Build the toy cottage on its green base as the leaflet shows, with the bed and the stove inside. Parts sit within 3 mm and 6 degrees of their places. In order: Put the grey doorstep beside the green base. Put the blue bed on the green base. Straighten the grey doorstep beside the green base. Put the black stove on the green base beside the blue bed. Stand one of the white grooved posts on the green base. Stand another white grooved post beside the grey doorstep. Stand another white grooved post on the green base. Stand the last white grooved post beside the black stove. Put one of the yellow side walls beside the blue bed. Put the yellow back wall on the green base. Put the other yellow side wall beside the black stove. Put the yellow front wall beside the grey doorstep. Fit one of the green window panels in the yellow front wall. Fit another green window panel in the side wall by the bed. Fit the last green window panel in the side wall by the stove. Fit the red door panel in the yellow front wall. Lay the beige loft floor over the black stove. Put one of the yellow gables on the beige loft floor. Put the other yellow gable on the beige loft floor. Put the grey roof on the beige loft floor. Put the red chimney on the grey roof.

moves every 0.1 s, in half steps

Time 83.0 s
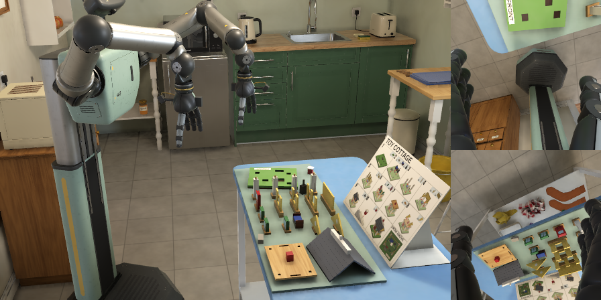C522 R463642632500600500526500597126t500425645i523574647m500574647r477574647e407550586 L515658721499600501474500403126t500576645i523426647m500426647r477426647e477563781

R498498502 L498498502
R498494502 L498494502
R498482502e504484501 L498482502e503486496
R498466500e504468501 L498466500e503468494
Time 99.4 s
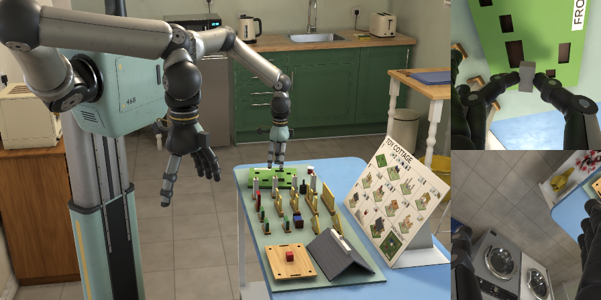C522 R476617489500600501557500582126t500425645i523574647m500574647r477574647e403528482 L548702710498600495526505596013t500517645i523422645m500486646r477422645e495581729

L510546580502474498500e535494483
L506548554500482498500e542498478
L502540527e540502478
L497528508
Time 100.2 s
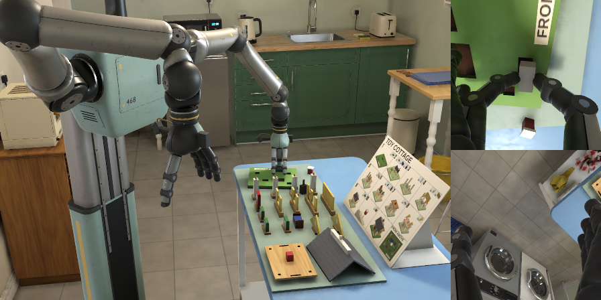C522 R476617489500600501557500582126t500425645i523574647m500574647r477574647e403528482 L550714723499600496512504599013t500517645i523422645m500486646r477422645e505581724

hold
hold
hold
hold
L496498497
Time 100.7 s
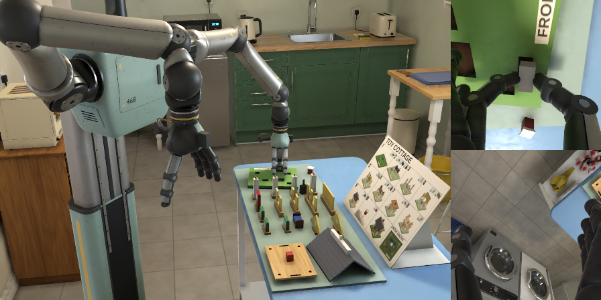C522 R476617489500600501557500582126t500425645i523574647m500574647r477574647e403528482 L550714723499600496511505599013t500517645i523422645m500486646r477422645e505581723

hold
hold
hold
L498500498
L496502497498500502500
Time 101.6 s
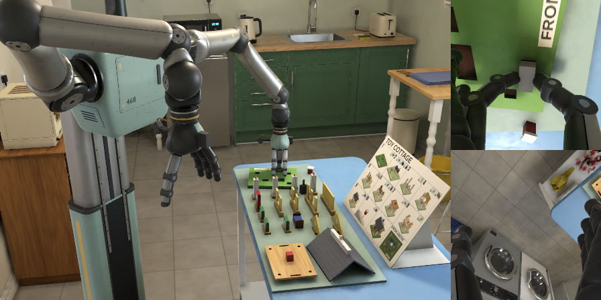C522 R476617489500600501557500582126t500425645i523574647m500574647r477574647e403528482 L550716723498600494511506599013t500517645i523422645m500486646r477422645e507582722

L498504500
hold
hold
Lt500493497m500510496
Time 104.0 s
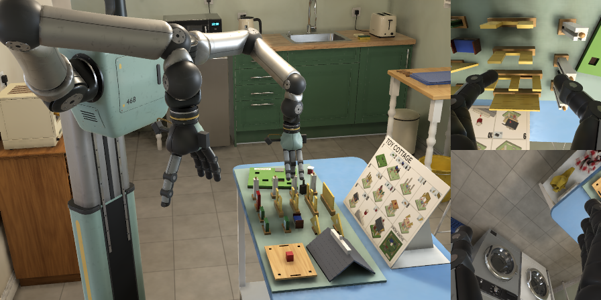C522 R476617489500600500557500582126t500425645i523574647m500574647r477574647e403528482 L553688651500600497497503600066t500543645i523398629m500459647r477398629e519582713

L503488379500494500500e571514420
L500498383502494500500e571510410
L501504393502494500500e561514410
L500516413500496500500
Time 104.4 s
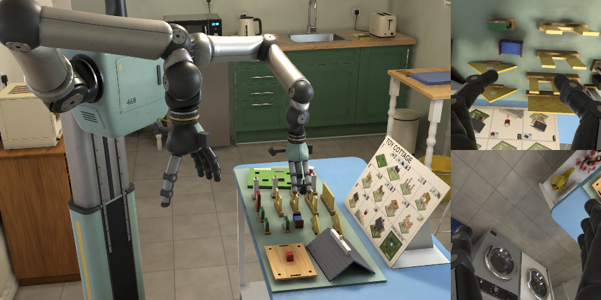C522 R476617489500600501557500582126t500425645i523574647m500574647r477574647e403528482 L554688627499600498493502600066t500543645i523398629m500459647r477398629e533585695

L498528435500496500500
L497528465
L498522489
hold
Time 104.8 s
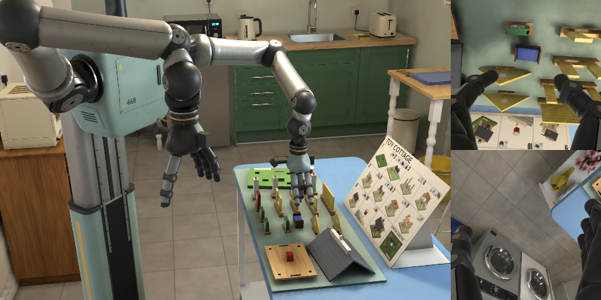C522 R476617489500600501557500582126t500425645i523574647m500574647r477574647e403528482 L554694620499600498491502600066t500543645i523398629m500459647r477398629e538588686

L497502504
hold
hold
L498496500501500496500
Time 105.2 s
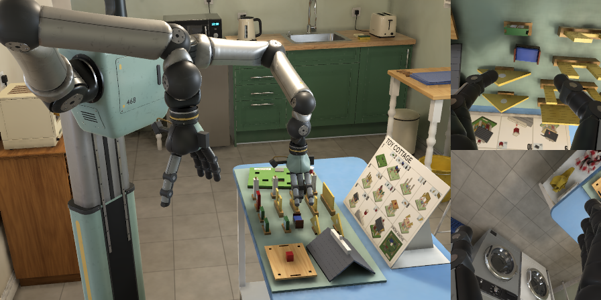C522 R476617489500600501557500582126t500425645i523574647m500574647r477574647e403528482 L554694621500600498491502600066t500543645i523398629m500459647r477398629e537589686

L500498500499502492500
L500524500500504486500
L502556500501504482500
L502570498501502480500
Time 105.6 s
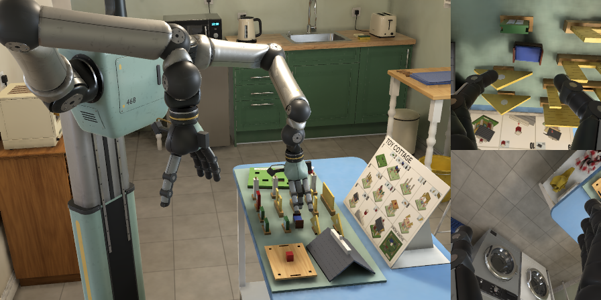C522 R476617489500600501557500582126t500425645i523574647m500574647r477574647e403528482 L555702621510599498494502600066t500543645i523398629m500459647r477398629e537591685

L502564498501502484500
L498546500500502490500
L498526502
L498512500
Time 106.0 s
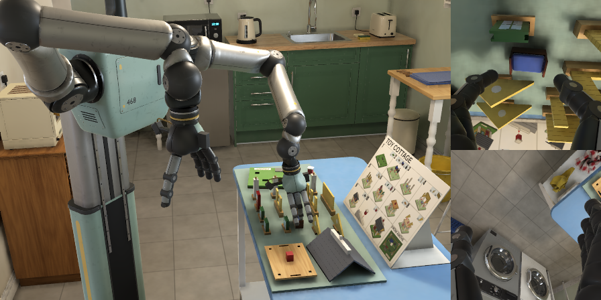C522 R476617489500600501557500582126t500425645i523574647m500574647r477574647e403528482 L556711621516599498495503600066t500543645i523398629m500459647r477398629e537597683

hold
hold
hold
L498516502t500497500m500503500e504502488
L498532502t500495500m500505500
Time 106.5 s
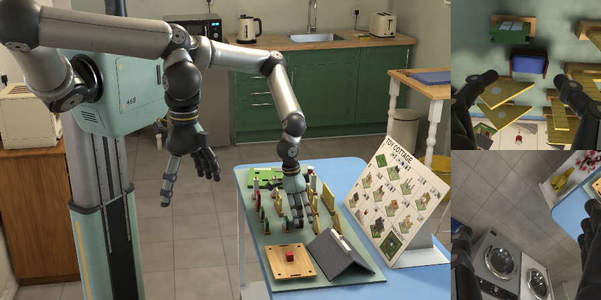C522 R476617489500600501557500582126t500425645i523574647m500574647r477574647e403528482 L556712620516599498495503600066t500543645i523398629m500459647r477398629e537597682

L498532502
L496524501t500495500m500505500
L498512500t500495500m500505500
Lt500495500m500505500
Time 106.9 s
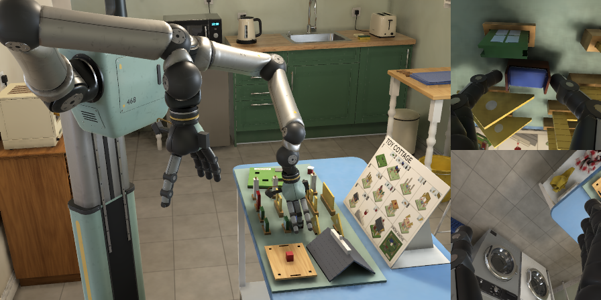C522 R476617489500600501557500582126t500425645i523574647m500574647r477574647e403528482 L556718620516599498495503600055t500538645i523398629m500465647r477398629e537599680

L498498502t500495500m500505500
Lt500495500m500506500
Lt500495500m500506500
Lt500498499m500504499
Lt500493498i500503503m500511497r500503503
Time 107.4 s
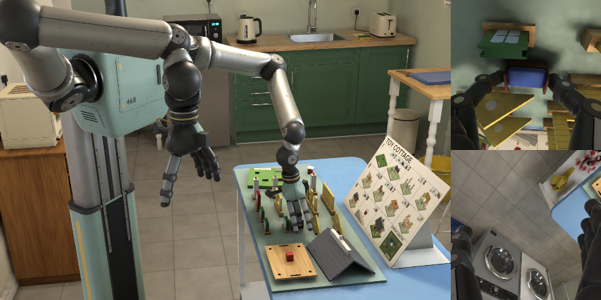C522 R476617489500600501557500582126t500425645i523574647m500574647r477574647e403528482 L556718621517599498495503600046t500534645i523398629m500469647r477398629e537599680

Lt500488497i500506505m500518494r500506505
Lt500486497m500520494
Lt500486497i500506505m500520494r500506505
L498496500i500506505r500506505
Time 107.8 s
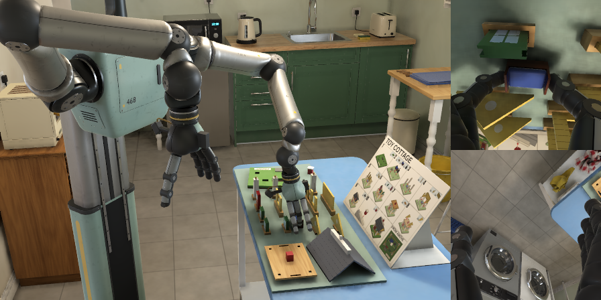C522 R476617489500600501557500582126t500425645i523574647m500574647r477574647e403528482 L556718621516599498495503600044t500533645i523404635m500471646r477404635e537599680

L498486500i500507505r500507505
L498470500i500507505r500507505
L498446502
L499428506500498498500i500505503r500505503
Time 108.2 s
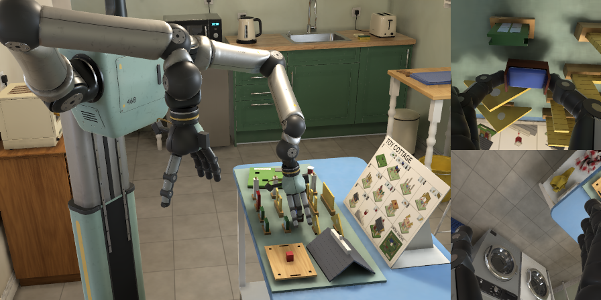C522 R476617489500600501557500582126t500425645i523574647m500574647r477574647e403528482 L556710621517599498495503600044t500533645i523411640m500471646r477411640e537597683

L495420530500486500500
L491426555500472500500
L489438581500458500500i500503502r500503502
L488452599502450500500
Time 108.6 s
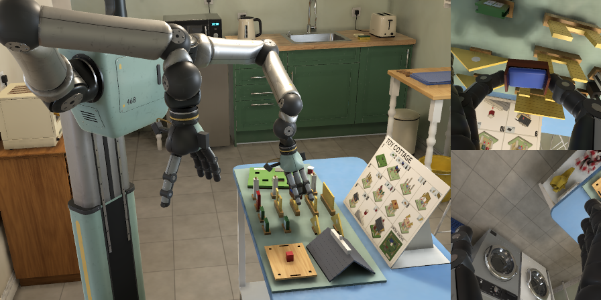C522 R476617489500600501557500582126t500425645i523574647m500574647r477574647e403528482 L554695634517598502471503596044t500533645i523415642m500471646r477415642e532589695

L489466610502446502500
L489478608500446502500
L487488611500444500500i500499499r500499499
L486496613502444500500
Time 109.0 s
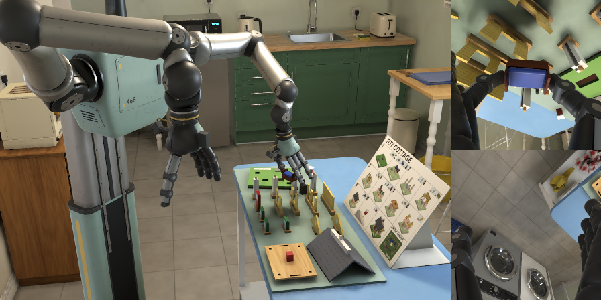C522 R476617489500600501557500582126t500425645i523574647m500574647r477574647e403528482 L552691659515599509434503575044t500533645i523416643m500471646r477416643e521584710

L484504613502444500500
L487510607500444500500i500502501r500502501
L487520607500446500500
L487530609500446500500
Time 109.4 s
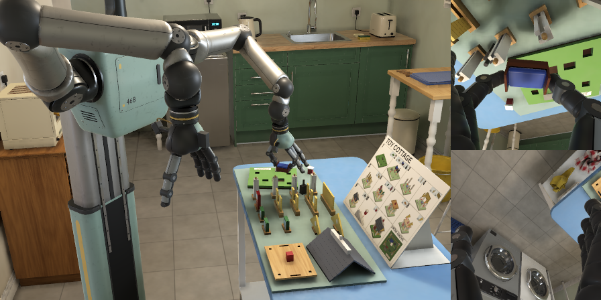C522 R476617489500600501557500582126t500425645i523574647m500574647r477574647e403528482 L549695683509599514409502542044t500533645i523417643m500471646r477417643e510579720

L488542599500450500500
L490552588500456500500e489504506
L492554564500468500500
L492552539500480500500
